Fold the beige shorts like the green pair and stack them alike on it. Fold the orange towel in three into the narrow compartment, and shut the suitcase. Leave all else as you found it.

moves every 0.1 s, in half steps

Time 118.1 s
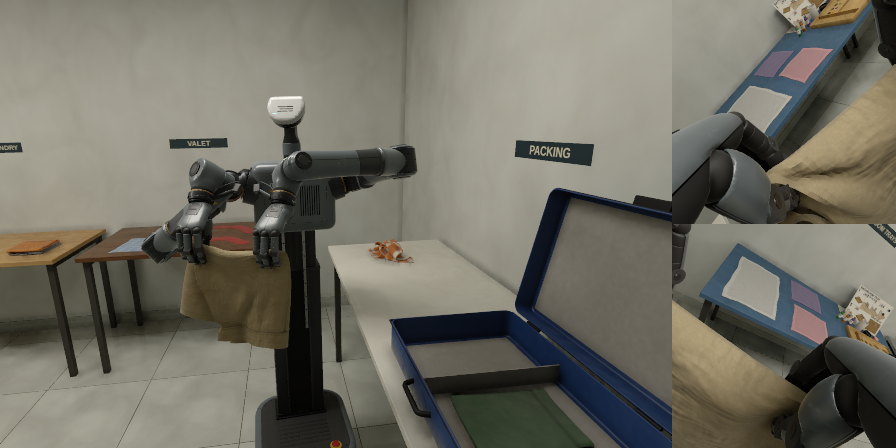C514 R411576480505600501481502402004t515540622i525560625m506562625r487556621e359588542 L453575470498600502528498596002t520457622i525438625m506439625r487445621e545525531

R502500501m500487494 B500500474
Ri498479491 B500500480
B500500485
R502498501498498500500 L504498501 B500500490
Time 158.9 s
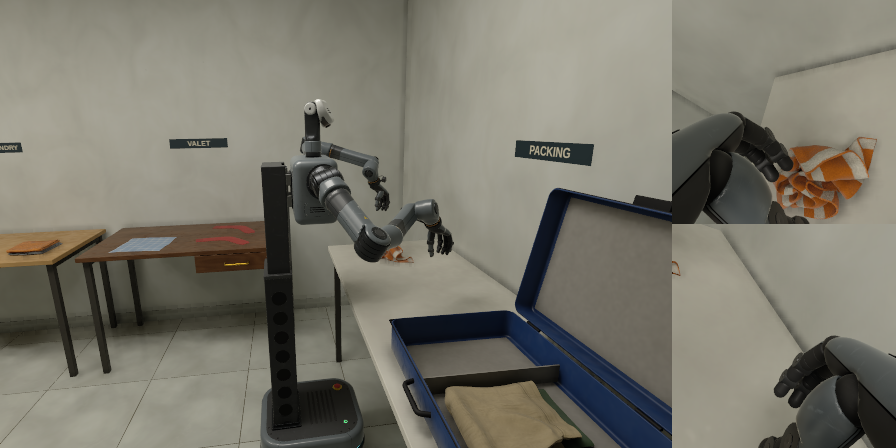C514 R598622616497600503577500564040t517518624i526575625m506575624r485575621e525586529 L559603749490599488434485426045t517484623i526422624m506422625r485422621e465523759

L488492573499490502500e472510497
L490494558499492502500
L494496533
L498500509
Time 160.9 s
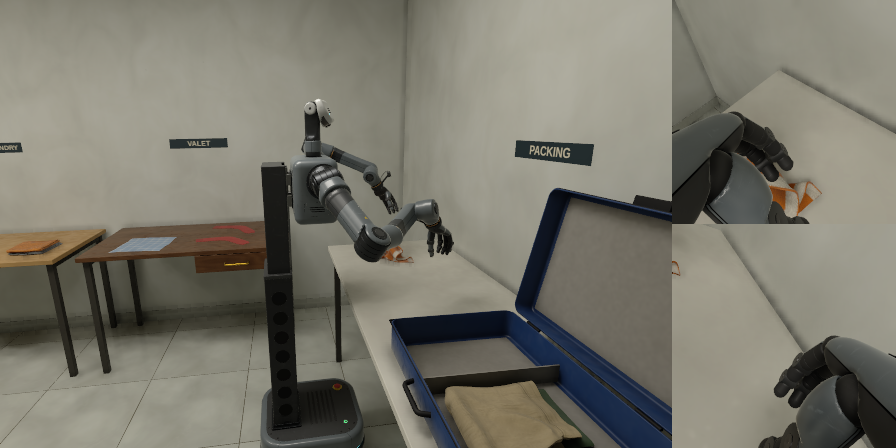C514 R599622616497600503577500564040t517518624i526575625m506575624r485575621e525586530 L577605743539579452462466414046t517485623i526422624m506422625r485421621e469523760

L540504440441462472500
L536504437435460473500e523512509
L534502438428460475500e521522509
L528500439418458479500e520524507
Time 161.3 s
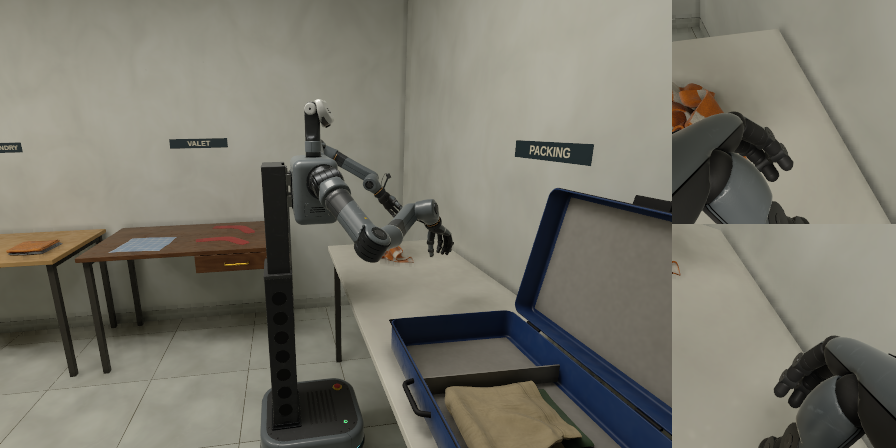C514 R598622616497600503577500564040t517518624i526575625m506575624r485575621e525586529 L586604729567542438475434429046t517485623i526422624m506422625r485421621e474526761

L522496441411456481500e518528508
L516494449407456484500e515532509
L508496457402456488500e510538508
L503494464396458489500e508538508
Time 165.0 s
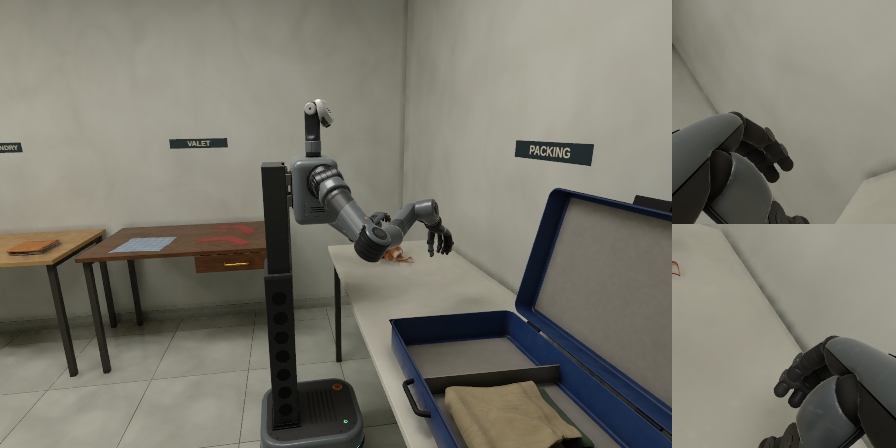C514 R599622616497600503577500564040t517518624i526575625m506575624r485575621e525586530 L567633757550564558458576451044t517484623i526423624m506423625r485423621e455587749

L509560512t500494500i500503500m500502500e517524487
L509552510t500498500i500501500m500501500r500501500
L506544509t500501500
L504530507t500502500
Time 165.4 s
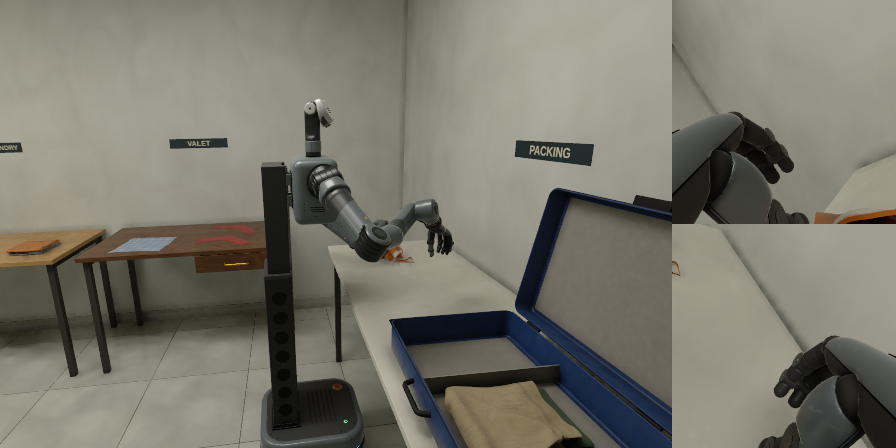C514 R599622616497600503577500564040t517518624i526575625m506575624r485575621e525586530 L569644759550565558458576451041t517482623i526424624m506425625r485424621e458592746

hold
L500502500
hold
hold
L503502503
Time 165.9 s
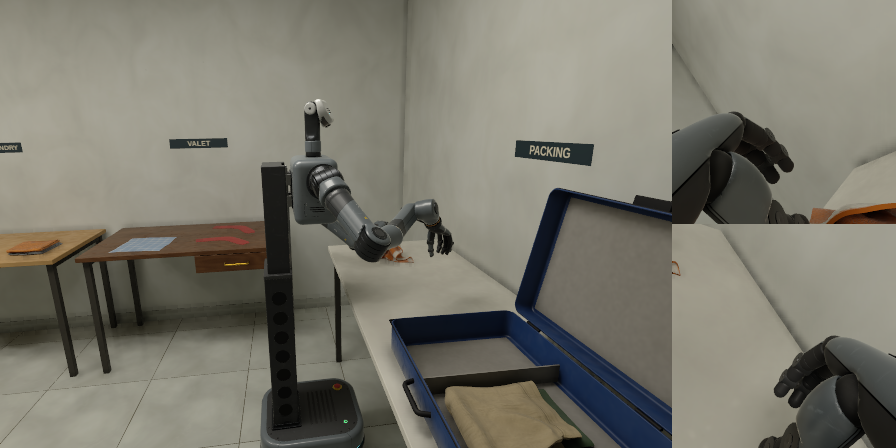C514 R598622616497600503577500564040t517518624i526575625m506575624r485575621e525586530 L569644760550565558458576451041t517482623i526424624m506425625r485424621e459593746

L506504507
L506506509
L506508509
L506510509
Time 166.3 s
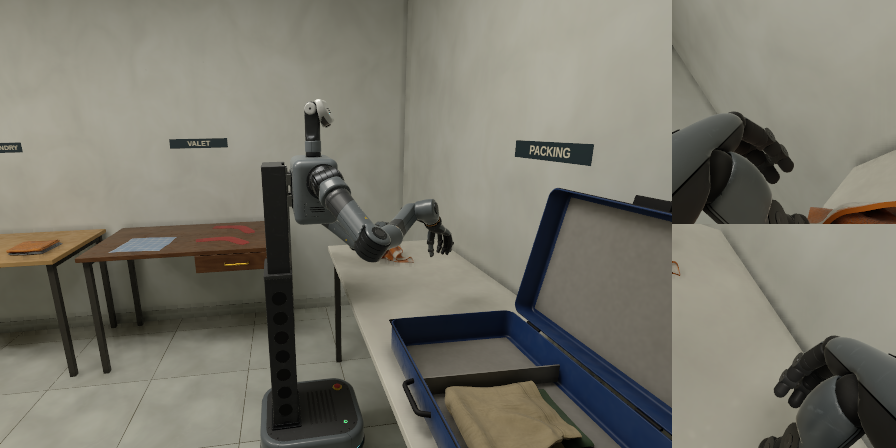C514 R599622616497600503577500564040t517518624i526575625m506575624r485575621e525586530 L571646762550565558458576451041t517482623i526424624m506425625r485424621e460593745

L508512508
L508512508
L508514508
L506514507
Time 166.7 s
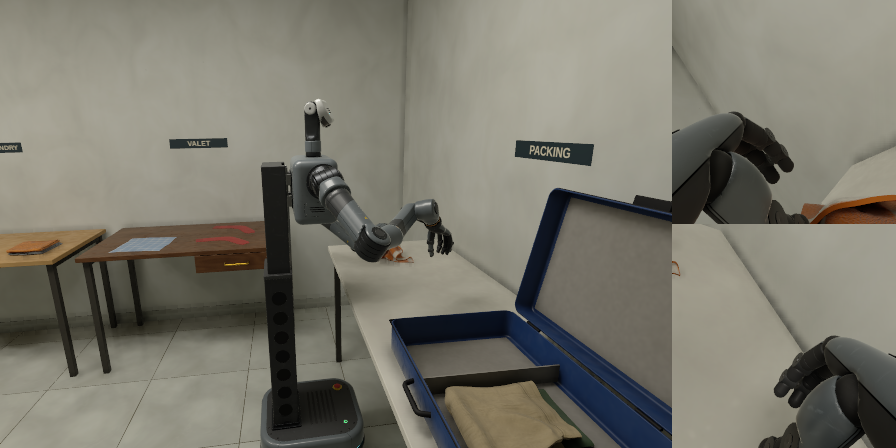C514 R599622616497600503577500564040t517518624i526575625m506575624r485575621e525586530 L573649763550565558458576451041t517482623i526424624m506425625r485424621e462594745

L503514505
L503512505
L503514503
L503516503
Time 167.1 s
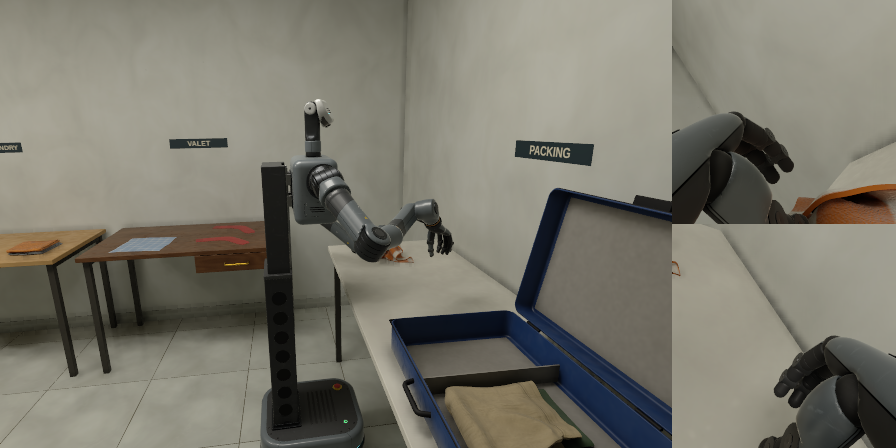C514 R598622616497600503577500564040t517518624i526575625m506575624r485575621e525586530 L573652764550565558458576451041t517482623i526424624m506425625r485424621e463596744

L502520501
L502520501
L502518501
L502512501
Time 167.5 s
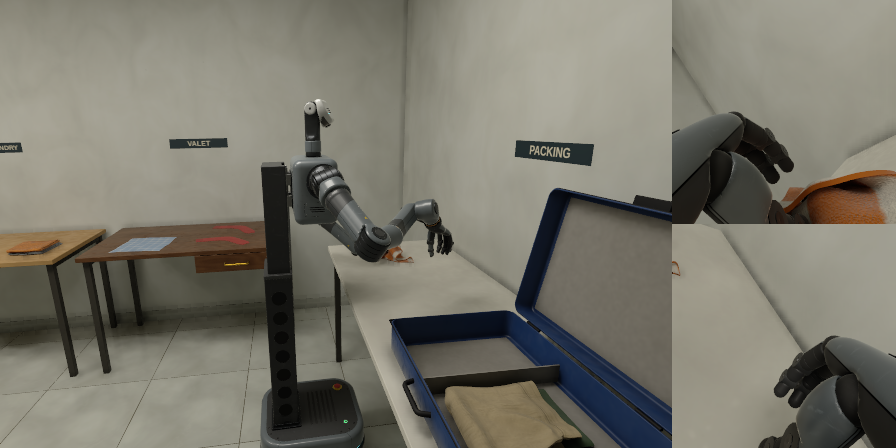C514 R599622616497600503577500564040t517518624i526575625m506575624r485575621e525586530 L574656765550565558458576451041t517482623i526424624m506425625r485424621e465597743

L503506503
L504504507
L507502511
L511500512
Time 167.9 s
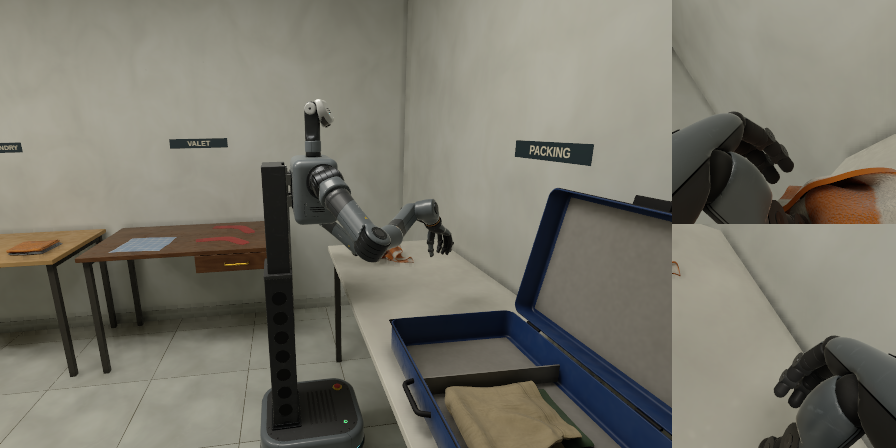C514 R598622616497600503577500564040t517518624i526575625m506575624r485575621e525586530 L575657766550565558458576451041t517482623i526424624m506425625r485424621e466598742

L512498515
L512500515
L512500514
L512498514
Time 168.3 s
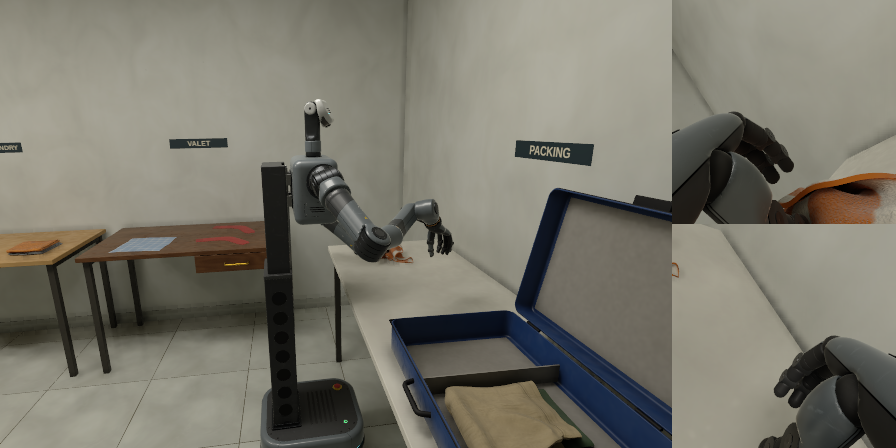C514 R599622616497600503577500564040t517518624i526575625m506575624r485575621e525586530 L578657769550565558458576451041t517482623i526424624m506425625r485424621e468598743

L510498514
L509496512
L509496510
L507496511
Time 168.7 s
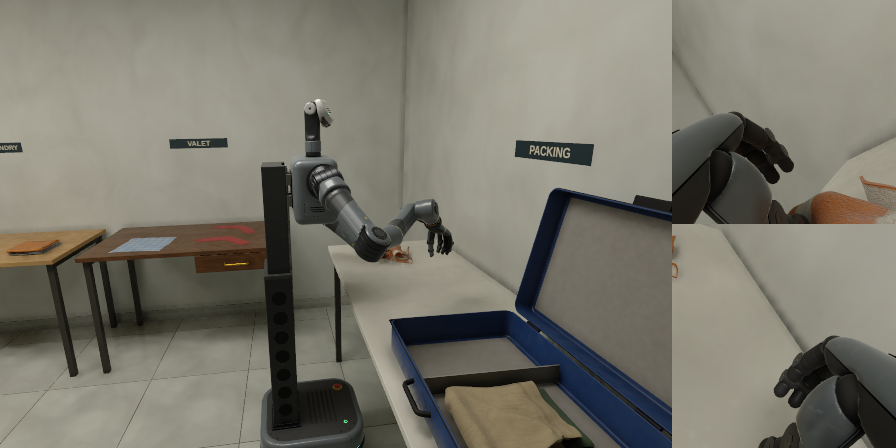C514 R599622616497600503577500564040t517518624i526575625m506575624r485575621e525586530 L580656772550565558458576451041t517482623i526424624m506425625r485424621e470597743

L504498509
hold
hold
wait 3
L493490489e494494508
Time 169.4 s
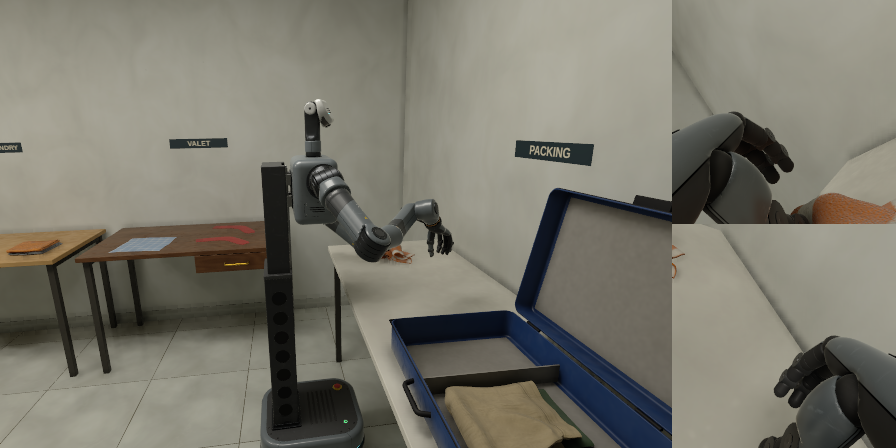C514 R599622616497600503577500564040t517518624i526575625m506575624r485575621e525586530 L580656773550565558458576451041t517482623i526424624m506425625r485424621e470597743

L485482481
L477474475
L476468471
L476464471499500502500
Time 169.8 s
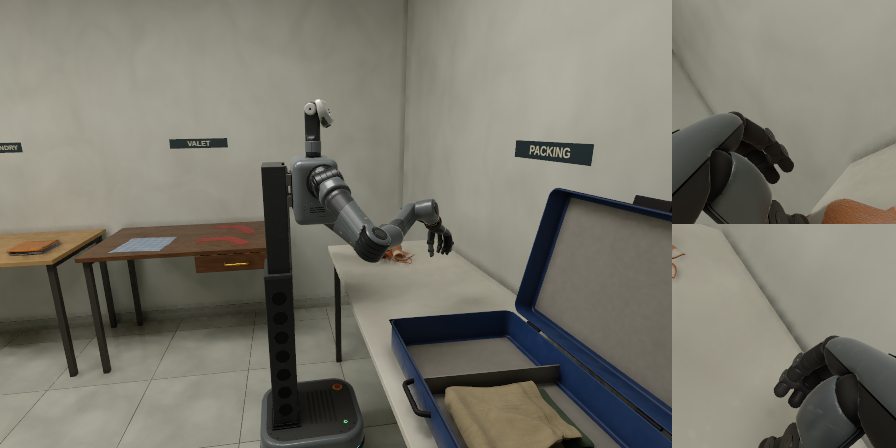C514 R599622616497600503577500564040t517518624i526575625m506575624r485575621e525586530 L576650768550565558458576451041t517482623i526424624m506425625r485424621e465595745

L476460471497500503500
L477456473492500508500
L478454477485500512500
L480452478480500518500e472460521
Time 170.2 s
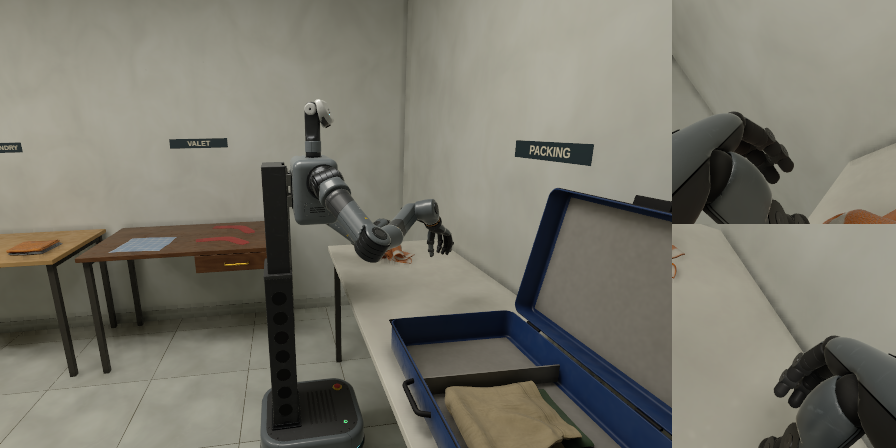C514 R599622616497600503577500564040t517518624i526575625m506575624r485575621e525586530 L571641762546571553454570446041t517482623i526424624m506425625r485424621e458590748

L482452480475500523500
L487452483473502523500
R500500498 L492456485473502523500
R500500500 L496460491475500523500
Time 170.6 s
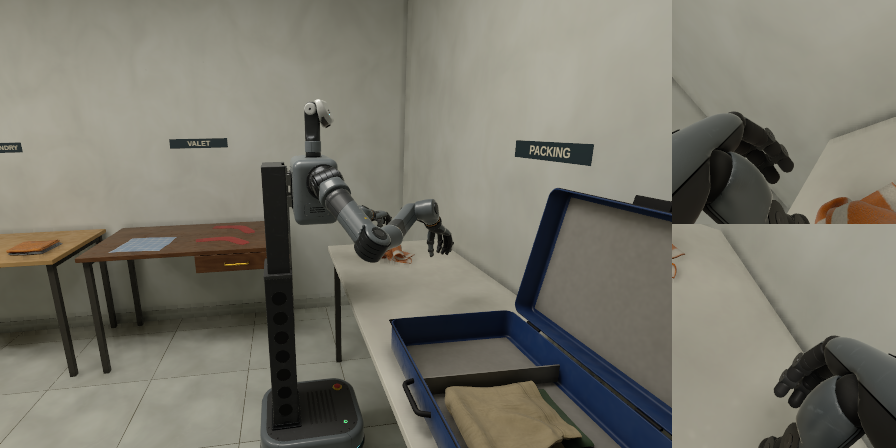C514 R598622616497600503577500564040t517518624i526575625m506575624r485575621e525586529 L567632758533587537443550435041t517482623i526424624m506425625r485424621e454580753

R500500500 L501462496477500522500e508458523
L502464500478502520500
L502466500478502520500
L502470500478500520500
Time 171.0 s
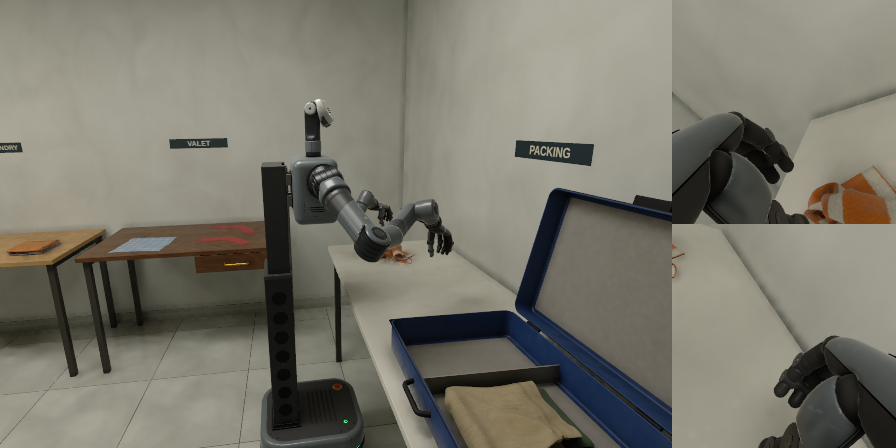C514 R598622616497600503577500564040t517518624i526575625m506575624r485575621e525586529 L567624757519596521436529429041t517482623i526424624m506425625r485424621e456572757

L502468501478500520500
L502470501478502520500
L504472501480502519500
L502476501482502519500
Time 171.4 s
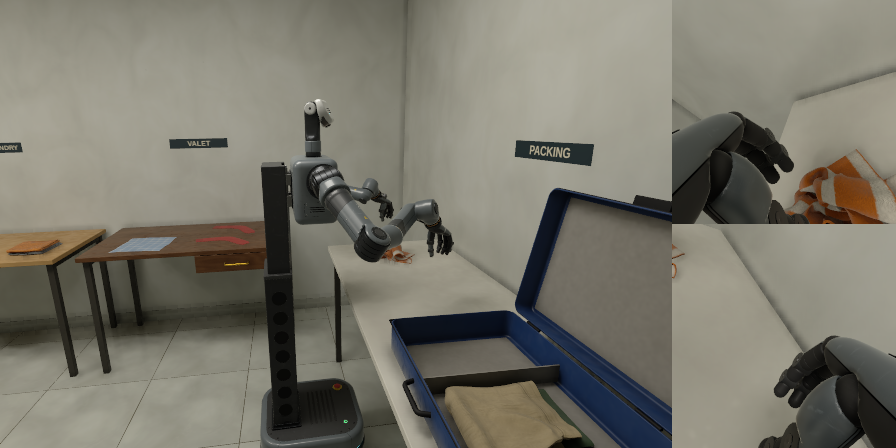C514 R598622616497600503577500564040t517518624i526575625m506575624r485575621e525586529 L567618756505600506432508427041t517482623i526424624m506425625r485424621e459566759

L502478501482502517500
L500482502483500515500e517480508
L500486502488500511500
L500494502494500508500
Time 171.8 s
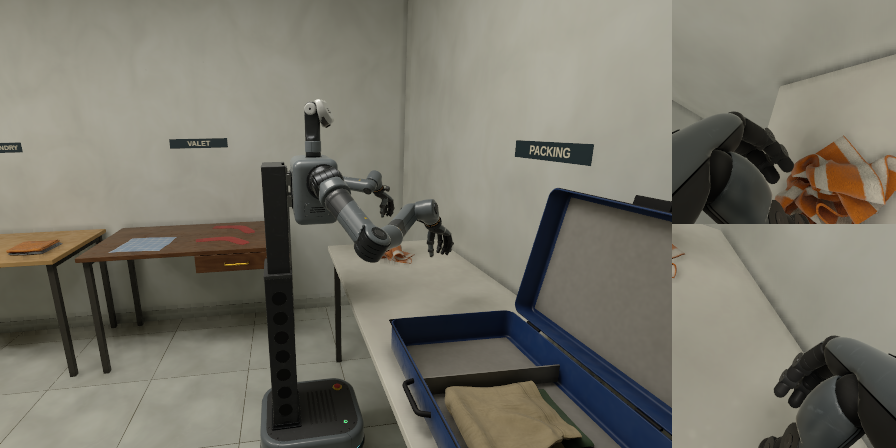C514 R598622616497600503577500564040t517518624i526575625m506575624r485575621e525586529 L567614756495600494432492427041t517482623i526424624m506425625r485424621e463562761

hold
L500500500
hold
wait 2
B500500502
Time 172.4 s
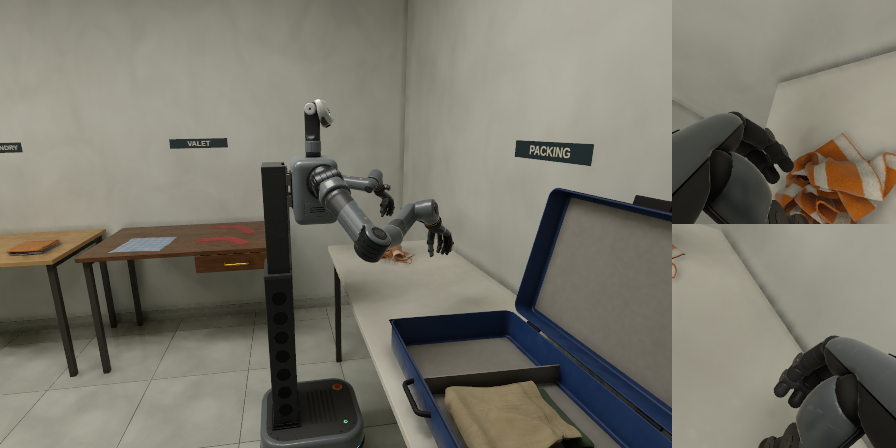C514 R598622616497600503577500564040t517518624i526575625m506575624r485575621e525586529 L567614756493600493432490427041t517482623i526424624m506425625r485424621e463562761

B500500508
B500500517
L500500500 B500500526
B500500534
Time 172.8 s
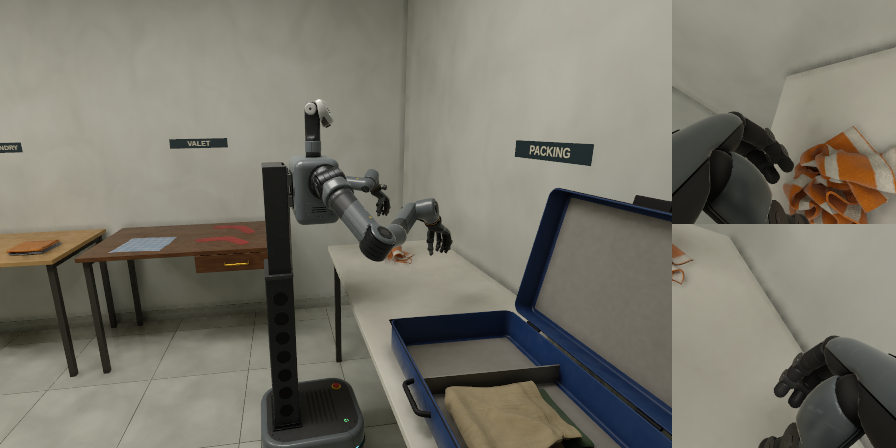C514 R599622623497600503574500568040t517518624i526575625m506575624r485575621e529586532 L561614761494600493436490424041t517482623i526424624m506425625r485424621e458562761

L499500502 B500500541
R500500502 B500500548
R500500502 L498500500 B500500555
L498500500 B500500561
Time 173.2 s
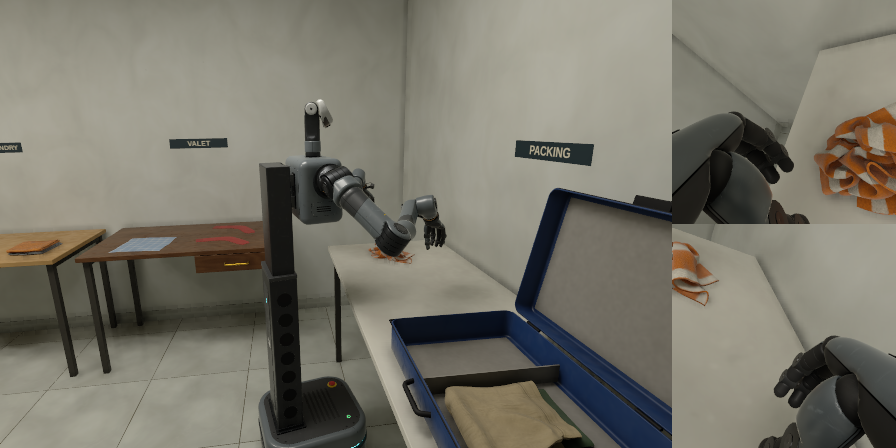C514 R599622644497600503563500578040t517518624i526575625m506575624r485575621e543586542 L540614774495600492448490415041t517482623i526424624m506425625r485424621e441562759

R499498502 B500500566
L498500500 B500500571
B500500575
L498500500 B500500580
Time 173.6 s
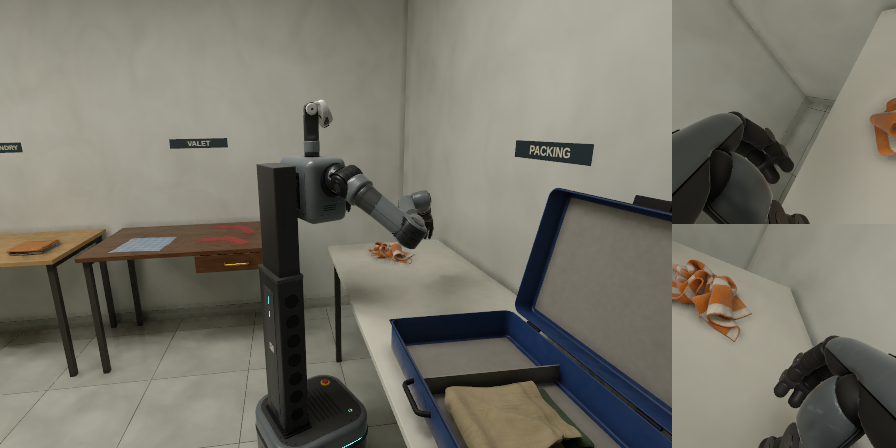C514 R594622672496600502545500589040t517518624i526575625m506575624r485575621e560586560 L509614787497600491467490406041t517482623i526424624m506425625r485424621e415562751

B500500583
L498500499 B500500585
R498500500 B500500585
B500500585
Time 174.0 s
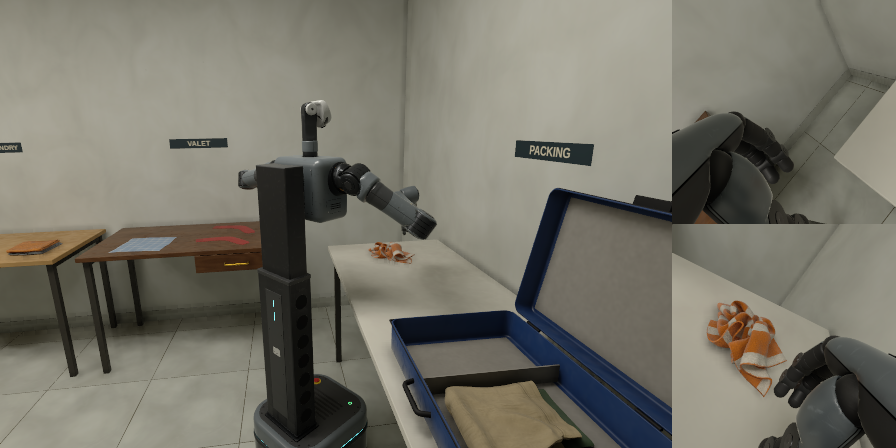C514 R580622704496600501521500598040t517518624i526575625m506575624r485575621e575586586 L468614794499600490492490401041t517482623i526424624m506425625r485424621e387562735

B500500584
B500500582
B500500579
B500500576
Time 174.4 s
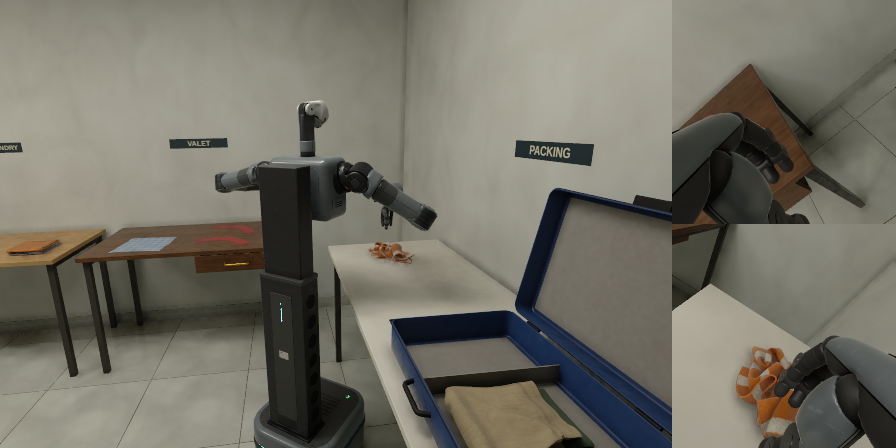C514 R560622729496600500497500600040t517518624i526575625m506575624r485575621e583586615 L430614790501600490516490402041t517482623i526424624m506425625r485424621e365562713

B500500573
B500500568
R501500498 B500500562
B500500555
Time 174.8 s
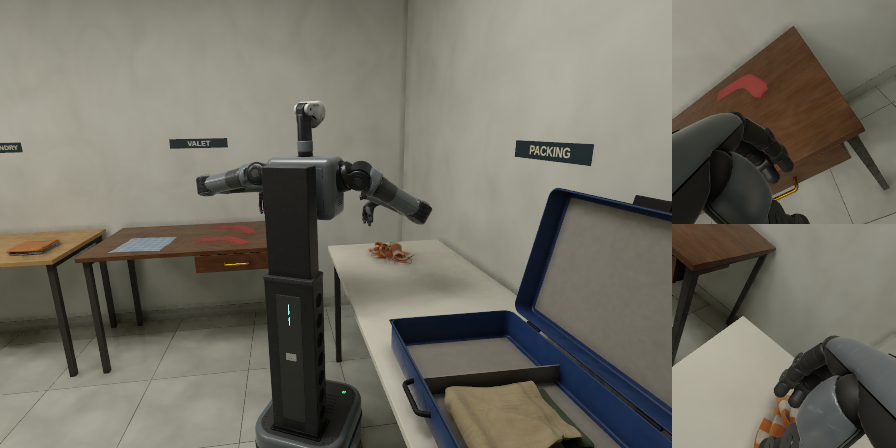C514 R539622746496600499478500597040t517518624i526575625m506575624r485575621e584586639 L400614780503600491535490407041t517482623i526424624m506425625r485424621e350562691

L502500501 B500500549
R502500500 B500500542
B500500534
R502500500 L502498500 B500500526
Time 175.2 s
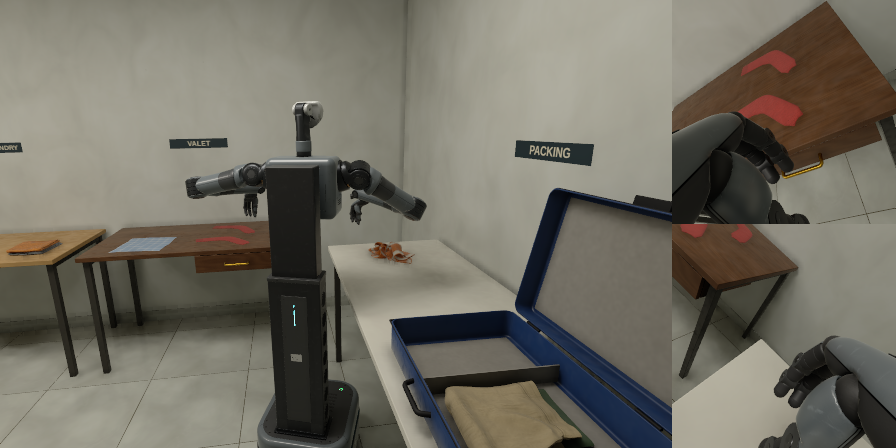C514 R525622754496600498466500594040t517518624i526575625m506575624r485575621e582586654 L383614772504600491545490411041t517482623i526424624m506425625r485424621e344562676

B500500517
R504500499 L504498501 B500500509
B504500502
B516500500
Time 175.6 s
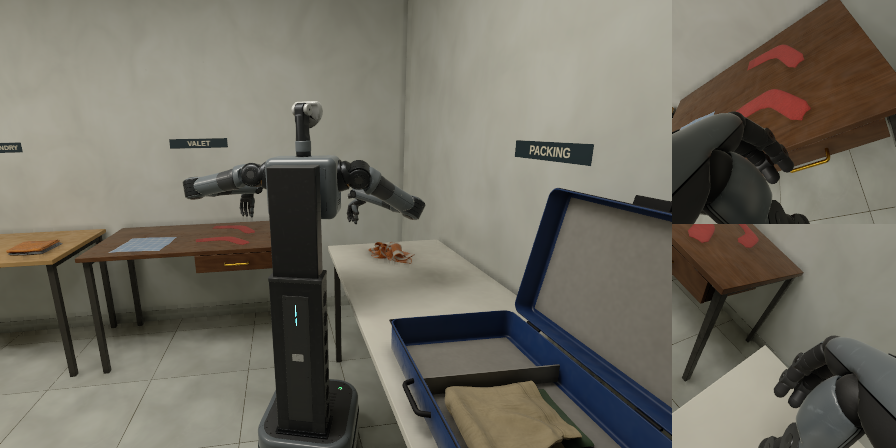C514 R523622756496600499464500593040t517518624i526575625m506575624r485575621e582586659 L380613770505600492548491413041t517482623i526424624m506425625r485424621e342562673

B531500500
B545500500
B553500500
B555500500
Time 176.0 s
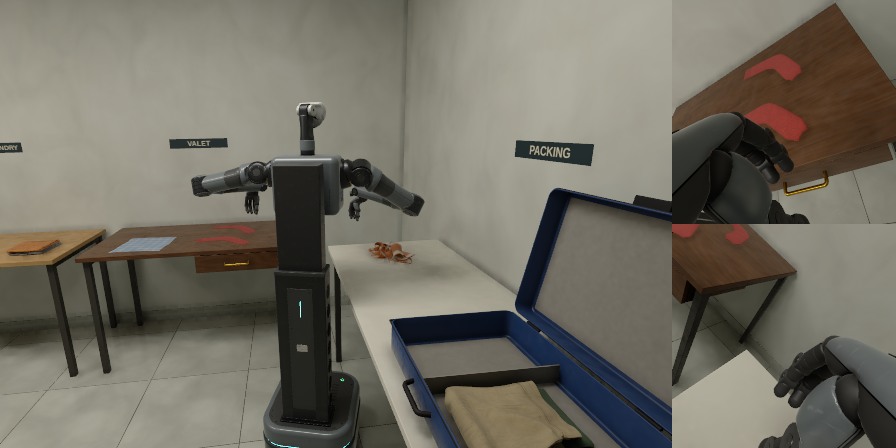C514 R526622776496600498464500593040t517518624i526575625m506575624r485575621e585586676 L383614790504600492548490413041t517482623i526424624m506425625r485424621e345562690

B549500501
B538500501
B523500501
B508500499
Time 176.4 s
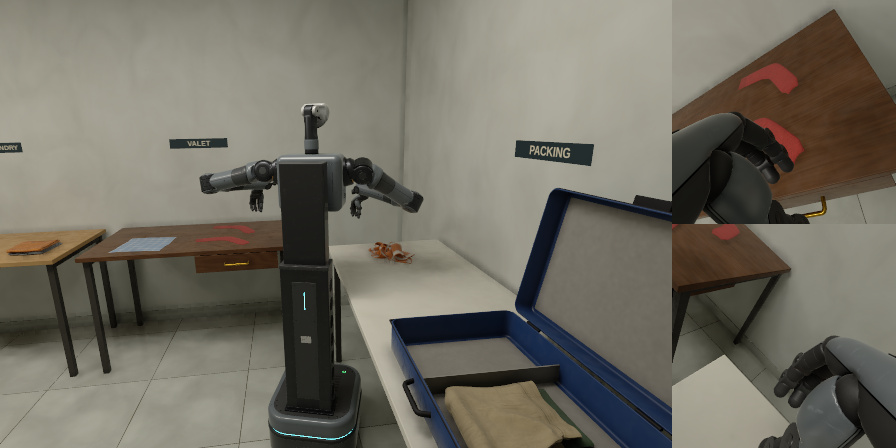C514 R528623791496600498464501593040t517518624i526575625m506575624r485575621e587586693 L386614805504599491548490413041t517482623i526424624m506425625r485424621e348562707

B500500492
B499500482
B500500469
R505502503 L505502505500502500500 B500500459
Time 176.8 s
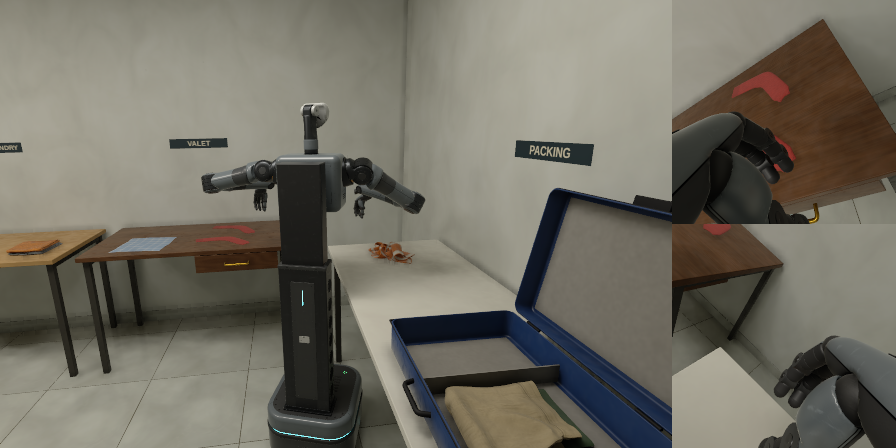C514 R535622785496600499469500595040t517518624i526575625m506575624r485575621e588586687 L394614808504600492542491410041t517482623i526424624m506425625r485424621e350562712

L506502507 B500500449
B500500442
R501498496 B500500434
L501498496 B500500429
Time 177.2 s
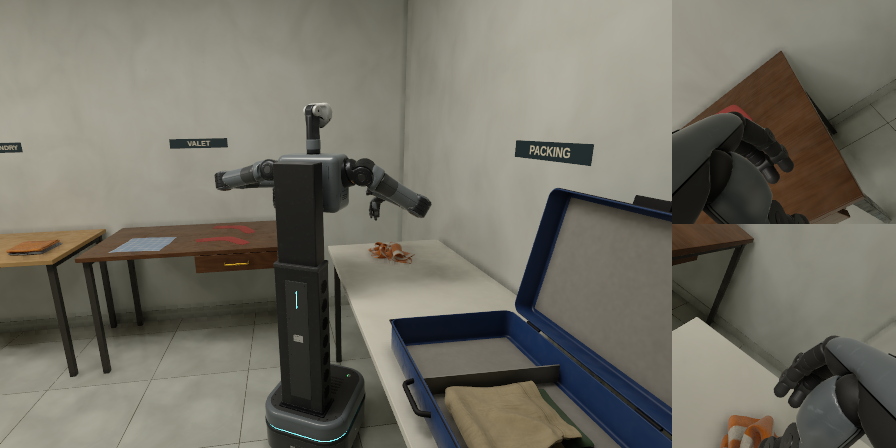C514 R556622772496600499487500599040t517518624i526575625m506575624r485575621e590586667 L420614820503600491525490404041t517482623i526424624m506425625r485424621e359562731

B500500424
L502500501 B500500421
B500500419
B500500418
